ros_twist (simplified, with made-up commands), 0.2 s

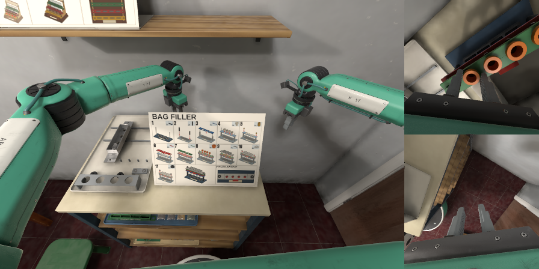R 616 -418 158, 1 0 -100, 53 -85 0, 27. L 739 59 143, 0 0 -100, -78 -63 0, 35. Base. Camera 137 -9 629, 69 -6 -72, -8 -100 0

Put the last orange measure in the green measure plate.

right_twist: {linear: {x: 0.000, y: 0.000, z: 0.000}, angular: {x: 0.00, y: 0.00, z: 0.00}}
right_gripper: {position: 0.027}
left_twist: {linear: {x: 0.000, y: 0.000, z: 0.000}, angular: {x: 0.00, y: 0.00, z: 0.00}}
left_gripper: {position: 0.047}
cmd_vel: {linear: {x: 0.000, y: 0.000}, angular: {z: 0.00}}
